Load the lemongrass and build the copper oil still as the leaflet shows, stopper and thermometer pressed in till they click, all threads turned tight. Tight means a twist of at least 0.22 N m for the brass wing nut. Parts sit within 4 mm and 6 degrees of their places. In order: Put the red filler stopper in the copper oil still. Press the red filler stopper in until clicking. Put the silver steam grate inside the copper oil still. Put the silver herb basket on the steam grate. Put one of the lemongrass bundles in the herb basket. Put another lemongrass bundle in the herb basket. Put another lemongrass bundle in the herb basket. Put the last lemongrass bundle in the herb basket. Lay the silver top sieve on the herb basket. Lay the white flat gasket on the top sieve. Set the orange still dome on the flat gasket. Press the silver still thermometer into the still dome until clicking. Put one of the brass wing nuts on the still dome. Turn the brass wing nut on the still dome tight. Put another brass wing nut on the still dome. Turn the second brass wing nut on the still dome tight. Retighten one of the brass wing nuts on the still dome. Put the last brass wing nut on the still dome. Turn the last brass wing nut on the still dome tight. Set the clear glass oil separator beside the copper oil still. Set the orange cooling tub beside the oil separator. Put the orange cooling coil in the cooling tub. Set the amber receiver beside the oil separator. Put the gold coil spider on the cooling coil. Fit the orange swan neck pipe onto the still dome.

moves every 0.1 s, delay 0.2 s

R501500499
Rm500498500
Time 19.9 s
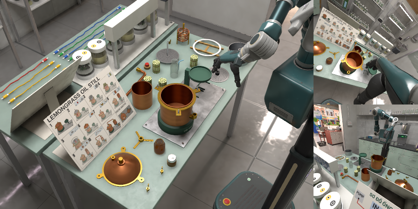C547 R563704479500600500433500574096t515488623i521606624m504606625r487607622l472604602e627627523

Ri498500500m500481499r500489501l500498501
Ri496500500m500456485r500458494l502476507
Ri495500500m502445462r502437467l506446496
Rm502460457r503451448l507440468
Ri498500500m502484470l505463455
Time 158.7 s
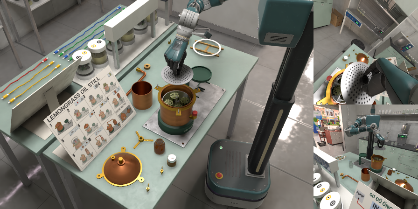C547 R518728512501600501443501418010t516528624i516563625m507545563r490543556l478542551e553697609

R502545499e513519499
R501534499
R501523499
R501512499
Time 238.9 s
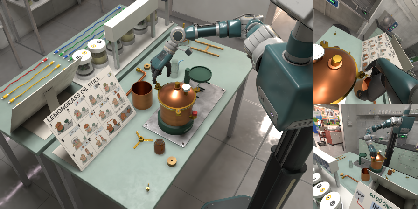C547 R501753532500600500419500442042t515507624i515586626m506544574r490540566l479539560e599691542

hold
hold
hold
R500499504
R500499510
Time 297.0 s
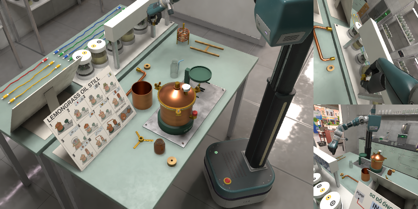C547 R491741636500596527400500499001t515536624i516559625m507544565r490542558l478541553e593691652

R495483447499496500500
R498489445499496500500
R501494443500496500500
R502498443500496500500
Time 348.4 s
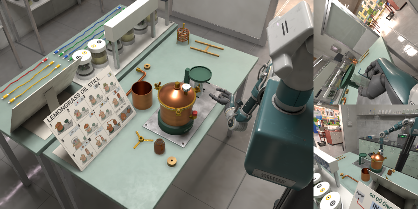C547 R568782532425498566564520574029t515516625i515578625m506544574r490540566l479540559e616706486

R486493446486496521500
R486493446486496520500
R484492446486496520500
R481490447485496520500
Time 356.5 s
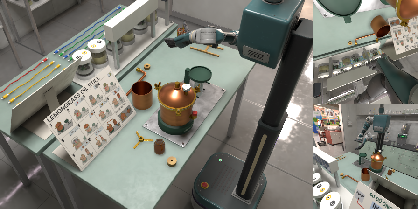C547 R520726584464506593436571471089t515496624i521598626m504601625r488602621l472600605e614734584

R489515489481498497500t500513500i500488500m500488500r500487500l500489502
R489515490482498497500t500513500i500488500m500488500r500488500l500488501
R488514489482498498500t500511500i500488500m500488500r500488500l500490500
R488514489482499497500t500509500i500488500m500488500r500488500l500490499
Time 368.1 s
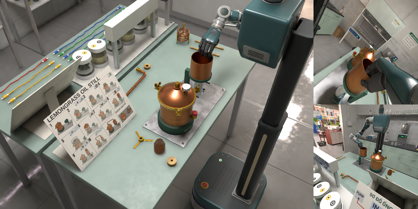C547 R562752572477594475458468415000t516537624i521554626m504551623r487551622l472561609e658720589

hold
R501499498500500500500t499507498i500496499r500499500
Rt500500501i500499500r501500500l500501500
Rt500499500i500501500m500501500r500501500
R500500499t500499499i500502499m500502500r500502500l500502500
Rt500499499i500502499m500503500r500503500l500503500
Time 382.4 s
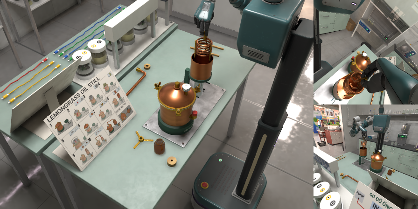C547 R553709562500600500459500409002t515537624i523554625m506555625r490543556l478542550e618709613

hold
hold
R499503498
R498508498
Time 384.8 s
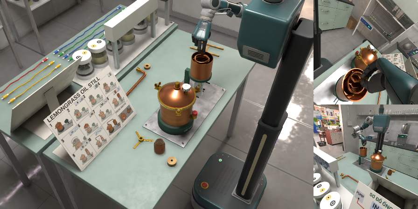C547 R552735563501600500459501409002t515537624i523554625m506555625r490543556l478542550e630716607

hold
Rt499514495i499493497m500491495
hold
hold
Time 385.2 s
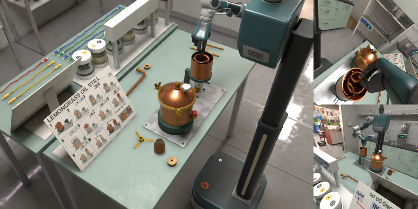C547 R552735563500600500459501409002t515537624i524554625m506555625r490543556l478542550e630716607

hold
hold
R500502498e501503497
R501505497
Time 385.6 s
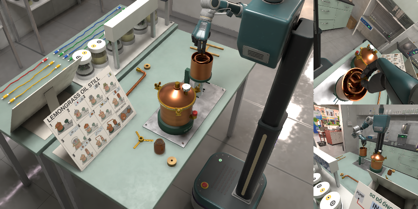C547 R552735563501600500459501409002t515537624i524553625m507555626r490543556l478542550e630716607

R501507497
R501507498
R501507499
R501509499500500499500t501514495i498495498
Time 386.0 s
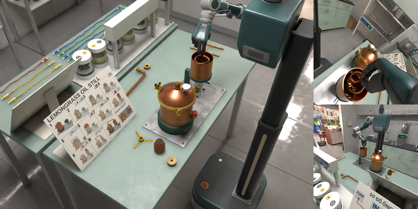C547 R552737562500600500459500409001t514537624i524553625m507555625r490543556l478542550e631717605

hold
hold
R501506500
hold
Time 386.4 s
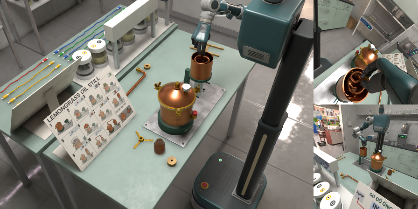C547 R552737562500600500459500409001t514537624i524553624m506555625r490543556l478542550e631717605

hold
R501506499t502515494m499492496
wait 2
R501501499
R501496499
R501493499t503513495i498494497m500491496
R501492498
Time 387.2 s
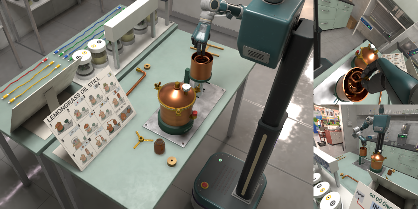C547 R552737562501600500459500409001t514538623i524553625m506555625r490543556l478542550e631717605

R501494497
hold
hold
R500499499
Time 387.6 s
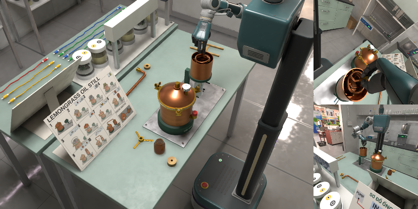C547 R552735562501600500459501409001t516538623i524554625m506555625r490543556l478542550e630717606

hold
hold
hold
R501499499500500501500
R501499499500500502500
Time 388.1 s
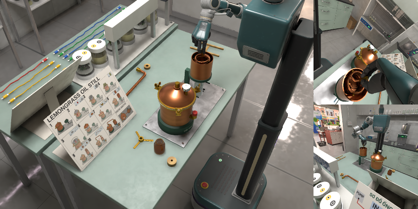C547 R552735562501600500459501409001t516538623i524554625m506555625r490543556l478542550e630717606

R501499499500500502500
R501500500499500502500
R501500500499500502500
R502499500500500502500
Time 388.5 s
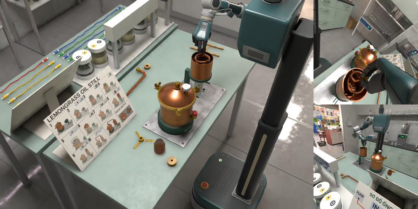C547 R552735563498600499459499409001t516538623i524554625m506555625r490543556l478542550e632716606

R502499499500499502500
R502499499499499502500
R501499499499500502500
R501499499500500502500
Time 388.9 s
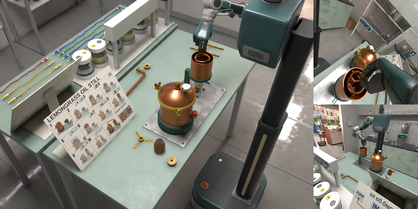C547 R553735563496600499459497409001t516538623i524554625m506555625r490543556l478542550e634716606

R501500499500500502500
hold
hold
hold
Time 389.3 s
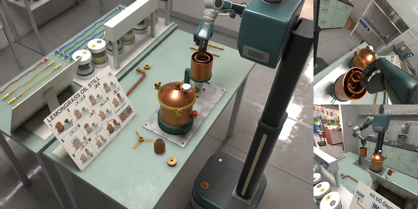C547 R553735563493600498459495409001t516538623i524554625m506555625r490543556l478542550e637716606

hold
hold
hold
R500502498
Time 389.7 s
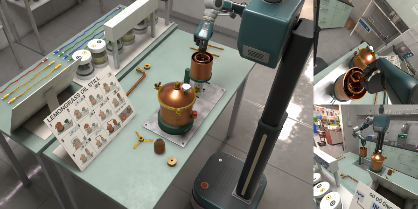C547 R553735563493600498459495409001t516538623i524554625m506555625r490543556l478542550e637716606

R500505497
R500507497
R500508498
R501508499
R501506499
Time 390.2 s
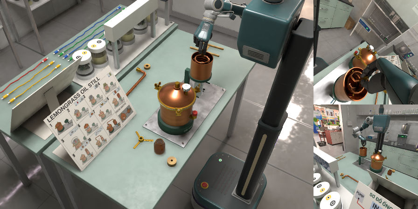C547 R553738563493600498459495409001t516538623i524554625m506555625r490543556l478542550e637716605

hold
hold
hold
R500500498
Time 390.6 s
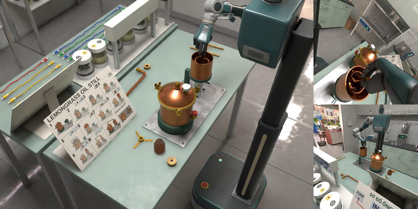C547 R553740563493600498459495409003t515537624i524554625m506555625r490543556l478542550e638717604

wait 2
Rt500507498i499496499m500496498
Rt500501500i500500501m500499500
Rt500499500i500501500m500501500
Rt500499500i500502500m500502500
Rt500498499i500502499m500503499
Rt500498500i500503500m500503500
Rt500491500i500510500m500510500r500499504l500499503
hold
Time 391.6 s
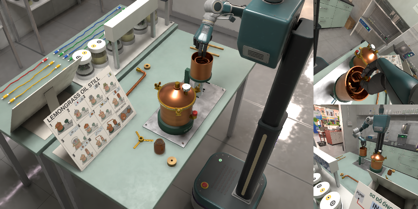C547 R553740563493600498459495409008t515534623i524557625m506558624r490543556l478542550e638717604

Rt500495500r500497504l501498506
Rt500499501m500502501r500499505l500499503
Rr500499505
Rr500500504l500500502
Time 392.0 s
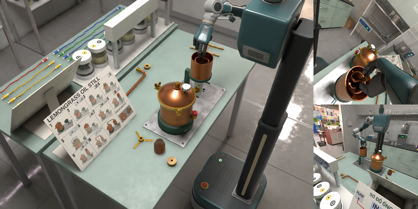C547 R553740563493600498459495409024t515527624i524566625m506567625r490540561l478540555e638717604

hold
hold
R500488499r500500501l501500502
R499477499500501499500
R494472500500506497500
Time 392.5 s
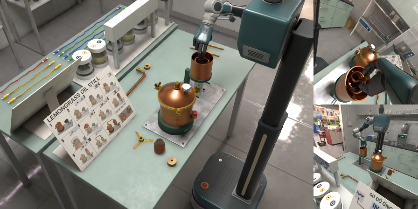C547 R553740563493600498459495409024t515527625i524566625m506567626r490540565l478540558e638716605

R488475501499511494500
R483481501499515492500l500499500
R480488499499518491500
R478491493498520492500e473507495
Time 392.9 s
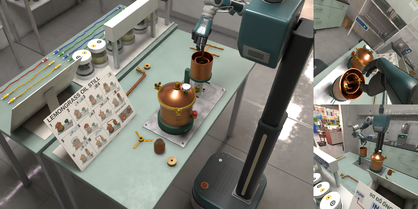C547 R550730564497600498452496412024t515527625i524566625m506567626r490540566l479540559e632715607

R477490486497520493500e471509492
R476489481497520494500e469508491
R475489479498520495500e468506490
R476489478498520495500
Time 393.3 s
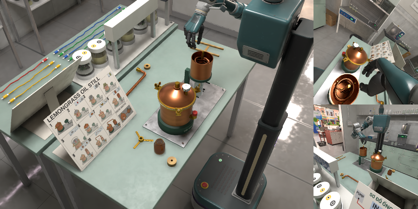C547 R542725562508599493429501429024t515527625i524566625m506567626r490540566l479539559e619718606

R478490478497521496500
R479491479497521497500
R481492479498521497500
R481494479498521498500
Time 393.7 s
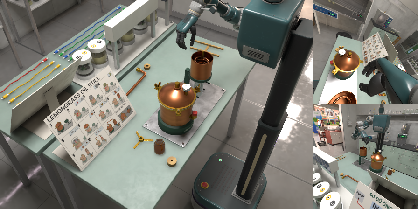C547 R530720552512598485410505457024t515527625i524566625m506567626r490540566l479539559e603720600

R481496480498521499500
R483499481498521500500
R484500482498520501500
R487501485498516501500
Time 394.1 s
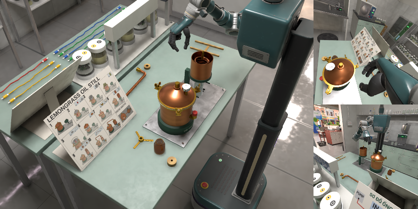C547 R523718545510597479402506482024t515527625i524566625m506567626r490540566l479539559e595722595

R491501489498512501500
R496501493499507501500
R499501497
hold
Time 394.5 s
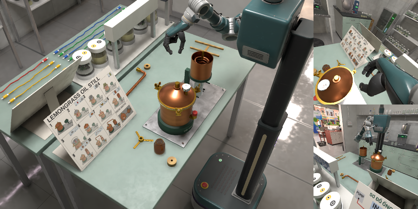C547 R516719539503596474400505508024t515527625i524566625m506567626r490540566l479539559e589725587

hold
hold
B496504500
B490511499
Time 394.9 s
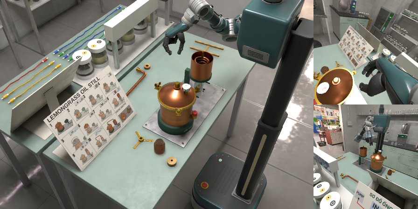C547 R516719539502597474400505509024t515527625i524566625m506567626r490540566l479539559e589725587

B482520497
B475528496
B468536495
B463541494
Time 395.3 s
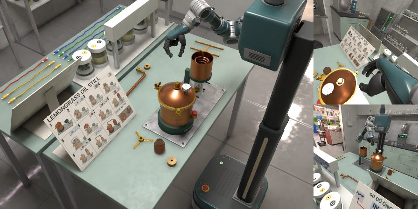C547 R518719530502596474401505509024t515527625i524566625m506567626r490540566l479539559e591725577

B459545494
B456548494
B455550493
B455551493
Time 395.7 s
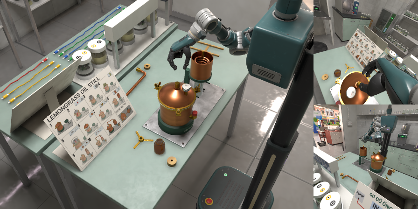C547 R521719509502597474401505510024t515527625i524566625m506567626r490540566l479539559e595725560

B455550493
B457548494
B460544494
B465539495
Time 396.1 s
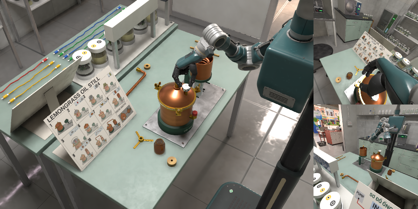C547 R525719479501597474401505513024t515527625i524566625m506567626r490540566l479539559e601725525

B470533495
B477526496
B484518497
B491510499
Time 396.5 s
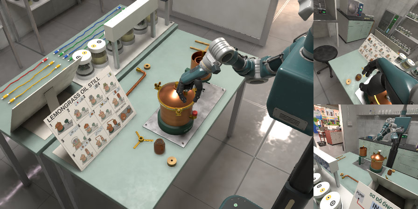C547 R528719462501597474401505514024t515527625i524566625m506567626r490540566l479539559e604725509

hold
hold
hold
hold
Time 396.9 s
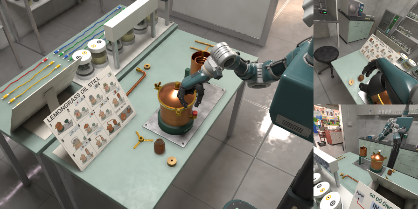C547 R528719458501597474401505514024t515527625i524566625m506567626r490540566l479539559e605725502

hold
hold
hold
hold
